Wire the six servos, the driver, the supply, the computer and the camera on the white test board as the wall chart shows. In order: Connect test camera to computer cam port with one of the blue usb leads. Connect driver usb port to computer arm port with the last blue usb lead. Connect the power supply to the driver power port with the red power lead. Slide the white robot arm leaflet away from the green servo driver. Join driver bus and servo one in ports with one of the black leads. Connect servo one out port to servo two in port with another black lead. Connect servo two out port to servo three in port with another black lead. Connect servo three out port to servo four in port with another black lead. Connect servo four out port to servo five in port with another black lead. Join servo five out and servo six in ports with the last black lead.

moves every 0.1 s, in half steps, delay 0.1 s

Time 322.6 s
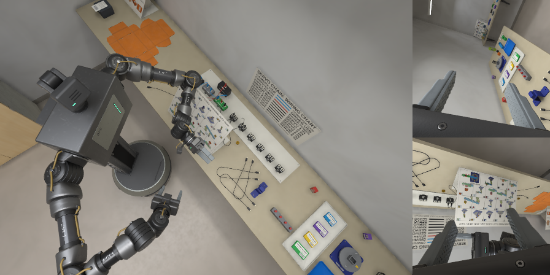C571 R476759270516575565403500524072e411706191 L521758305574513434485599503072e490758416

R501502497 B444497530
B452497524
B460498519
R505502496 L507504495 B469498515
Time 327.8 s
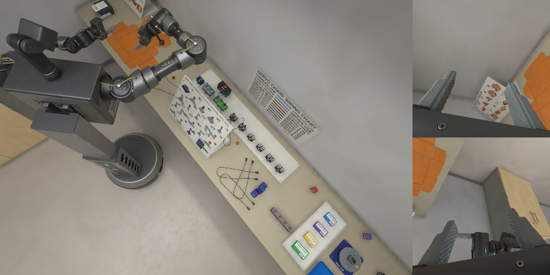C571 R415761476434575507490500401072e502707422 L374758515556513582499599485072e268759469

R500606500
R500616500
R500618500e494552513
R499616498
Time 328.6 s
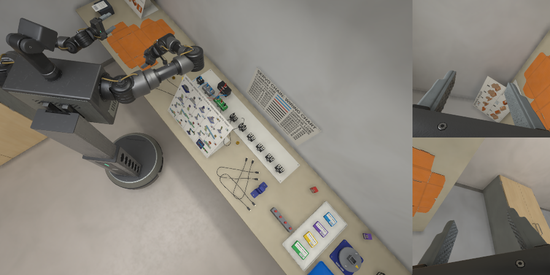C571 R414805476434574506490500400072e499729427 L374758515555513582499599485072e268759469

R499618498
R499616498
R499616498e469562515
R500616500
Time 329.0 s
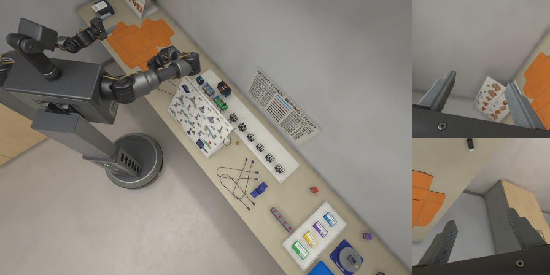C571 R414829476433574506490500400072e494742430 L374759516555513582499599485072e268759469

R500614500
R500600500
R499582498
R500560500502500499500
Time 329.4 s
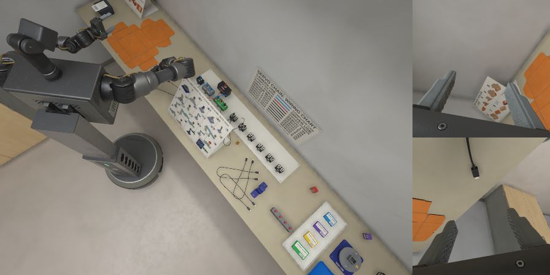C571 R414851475433574506490499400072e487755433 L374759516555513582499599485072e268759469

R499542498
R499520503
R500508500
hold
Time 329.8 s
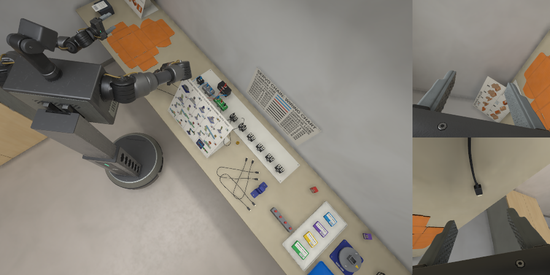C571 R414861475433574506491500400072e482762433 L374758516555513582499599485072e268759469

hold
hold
R492508501500500500460
R481518500500502500460
R473526501500502500460
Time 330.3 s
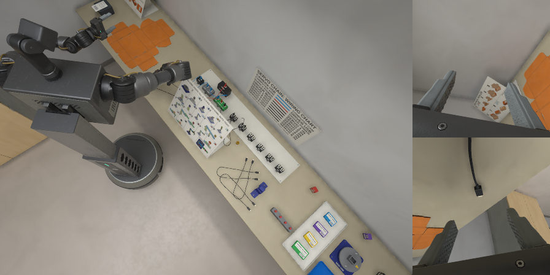C571 R414861475434574507490500400072e482762433 L374758515555513582499599485072e268759469

R473530501500502500472
R475534501
R479536501500502500500
R485534501
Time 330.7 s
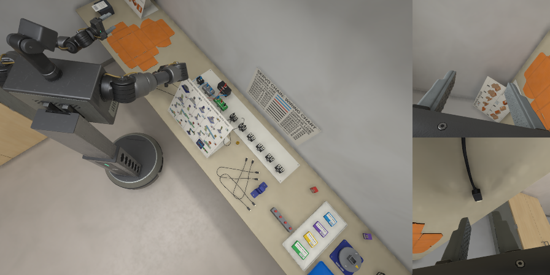C571 R408867476433574507489500401030e477767434 L374759516555513582499599485072e268759469

R489532500500502500500
R494528500
R497524499
R498516501
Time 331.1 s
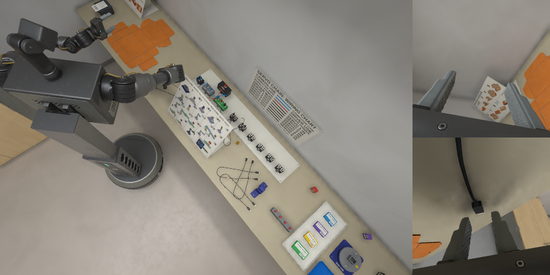C571 R406874476433574508488500401030e472772435 L374758516555513582499599485072e268759469

R497510499
hold
hold
hold
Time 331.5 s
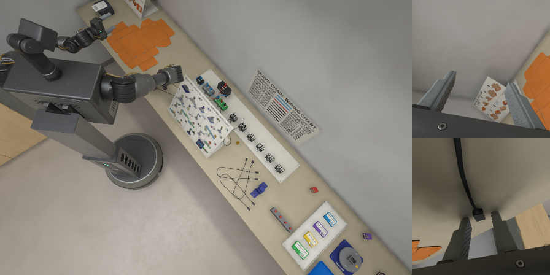C571 R405876476433574508488500401030e470774435 L374758516555513582499599485072e268759469

R502502499500500500470
hold
hold
hold
hold
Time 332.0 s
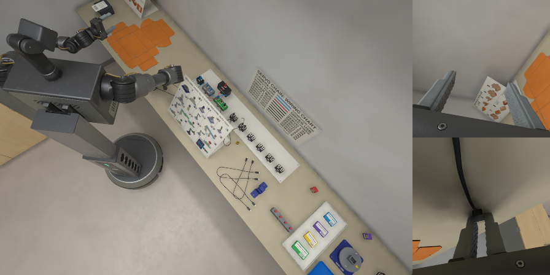C571 R406876476433574508488500401012e470774435 L374758516555513582499599485072e268759469

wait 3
R499478498498502501500 L502510499499502498500
R499452498496504499500 L506522498499502496500
R499418503489510500500 L505536496498502494500
R499398503484516502500 L504546492498502494500
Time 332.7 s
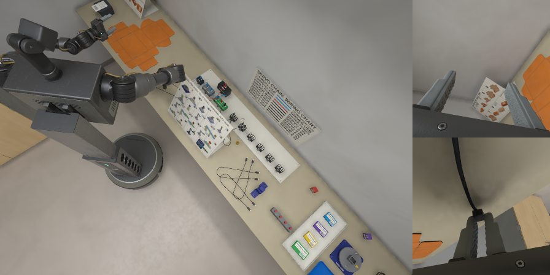C571 R406870476434575508486498401012e473771434 L374761515556513582501599484072e268760469

R501390502478522504500 L501550491499502496500
R500392500474526505500 L500550489
R498396501472526506500 L498550490499500498500
R496400501473526508500 L498550490e502528482
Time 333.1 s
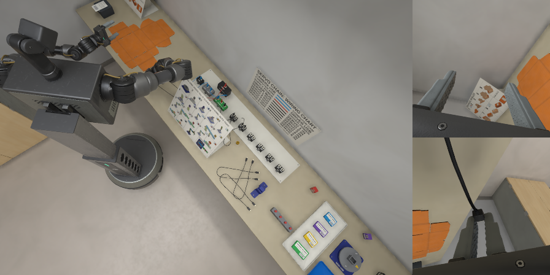C571 R406848476433574507470482406012e484759433 L375771514558512581502599483072e269767465

R496406506474526510500 L497550491e503524484
R495410508474528510500 L497550491
R491418512474526511500 L497550491
R490424514474526511500 L497550491
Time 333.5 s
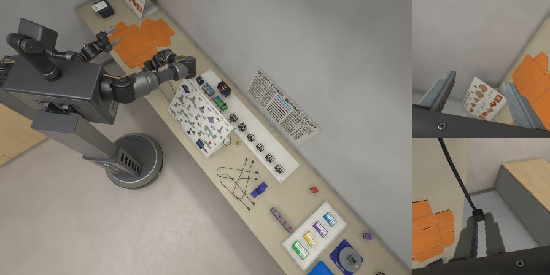C571 R405830477431572507455464418012e490750431 L374782512558512581503598483072e269773462

R487432517475528513500e510478498 L496550489502500499500
R486438520475528513500e508480499 L496552489
R484448521478528515500 L496550489
R483454523478528516500 L496550489500498500500
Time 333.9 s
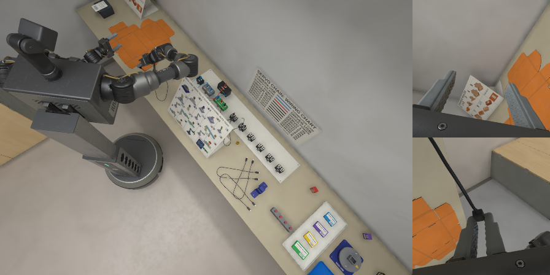C571 R402816481426566509445447436012e493746431 L374792510558511581503599484072e270779457

R481464524479528518500 L496550489e507520483
R482470528481528518500 L496550489501498502460
R482480528481528518500 L497550491501500502460
R482490526482528519500 L496552489501500502460
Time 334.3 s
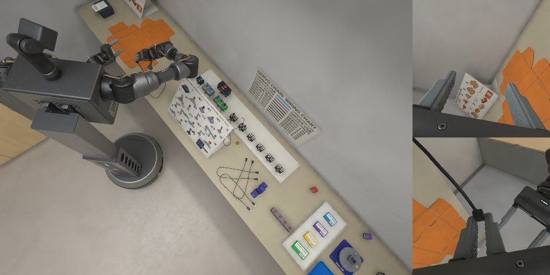C571 R399809486421559515441432456012e493747430 L373802508557512582503599484071e271783453

R480496526484528521500 L494550489501500502463
R480504526484528521500 L496548489
R480512528485528523500 L496550489
R479520531487528522500 L495550487500498500500
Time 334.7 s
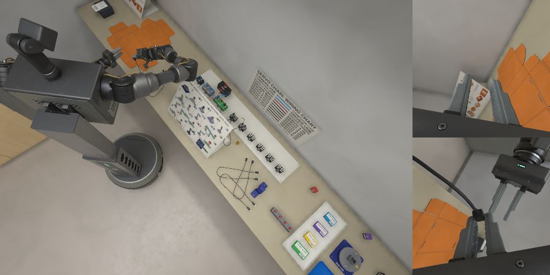C571 R395809491417550524445420477012e492752428 L372812505557512581502599484028e272788449

R479528531487530522500 L495550487501498502500e511518483
R479532531489530523500 L495548487
R479542531489530523500 L494550489
R479546531492530524500 L495550487499500503500
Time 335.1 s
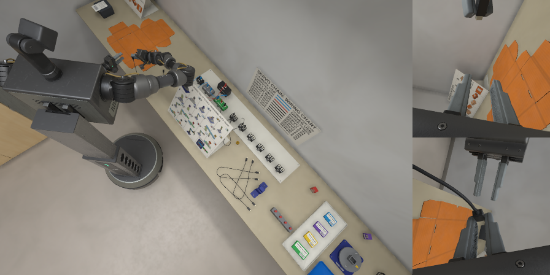C571 R391815498415539536456410495012e488763426 L371822503556512582501599485028e274792445

R479552531492530524500 L495550487
R477556532492530524500 L495548487501500502500
R476562534494530524500 L495550487
R476566534496530525500 L498550488501498502500
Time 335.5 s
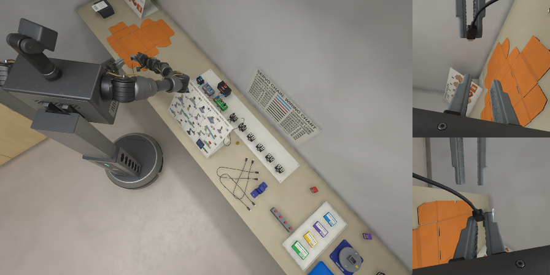C571 R386825504419528551473404508012e479776423 L370832500556512582500599485028e276796441

R478568533496530525500 L501548496e522514485
R477570532496530525500 L505540502501500502500
R480560528499526522500 L508530510
R483550523500520517500 L511520513
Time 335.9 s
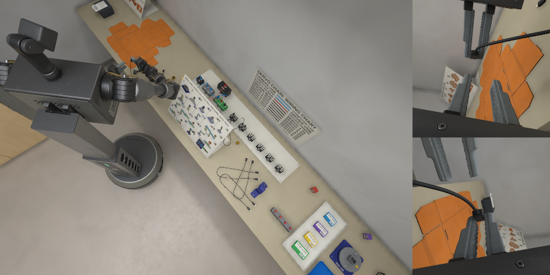C571 R382839511427516566492401515012e464791419 L371841500555512582499599486028e280799437

R489536517500514511500 L509512514
R493524511498510507500 L509506512
R498512505499506504500
hold
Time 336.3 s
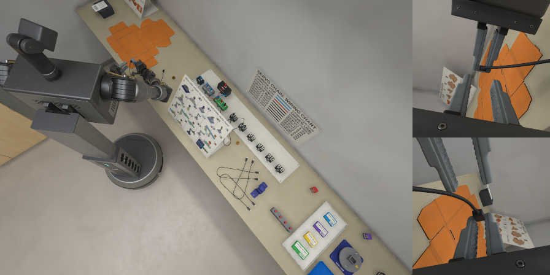C571 R380846514432511573501401515012e451798418 L373844503555513582499599486028e284800437

hold
hold
hold
L505504509
L512506517498498501500
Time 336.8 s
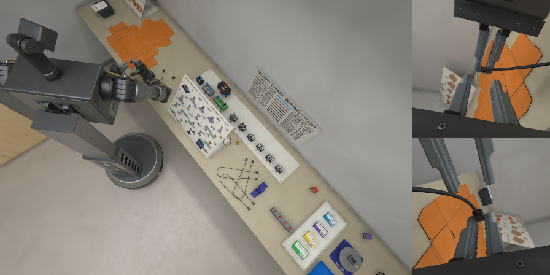C571 R380846514432510573502401515012e450799418 L373844503555513582499599485028e284800437

L517508524
L517506524499500503500
L514504521
L512504517
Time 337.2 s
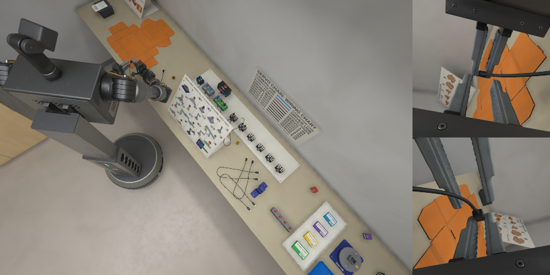C571 R380846514432510573502401515012e450799418 L376845507555514582498599485028e289800438

L509504514
L509502512
hold
hold
